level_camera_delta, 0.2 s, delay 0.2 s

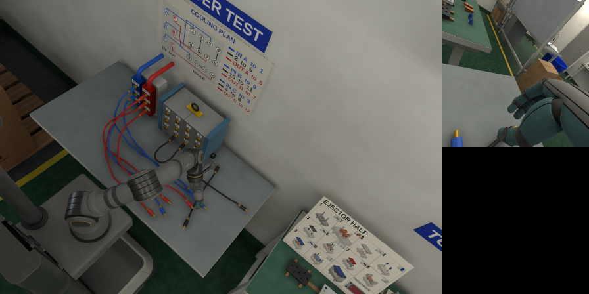R 157 1269 497, 15 99 -5, 9 -7 -99, 24, tips 13 21 105, 17 58 105, 3 58 105. Base. Camera 1392, 17 84 51, 98 -19 0

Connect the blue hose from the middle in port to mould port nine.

R511531523497556488501t500500500i500501500m500501501 B500500500
